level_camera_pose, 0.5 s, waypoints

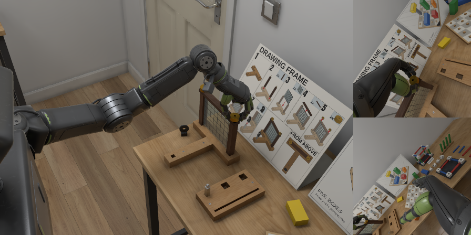R 167 703 342, 17 37 91, 92 26 -28, 96, tips 15 -12 123, 21 106 124, 4 106 125, -13 107 122, -28 104 102. L 170 853 938, 0 100 -1, -100 0 8, 24, tips 17 -28 124, 23 -66 125, 6 -67 125, -9 -40 59, -21 -39 53. Base. Camera 1052, -1 68 74, 100 1 0
R542676336517537591592526472096t500500500i500500500m500500500r500500500l500500500 L543713484500600499400500508024t500500500i500500500m500500500r500500500l500500500 B500500500

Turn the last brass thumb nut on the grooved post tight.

R542676335517537591592526472096 L542713484501600500434500425030t500504500i500497500m500496500r500500502l500500503
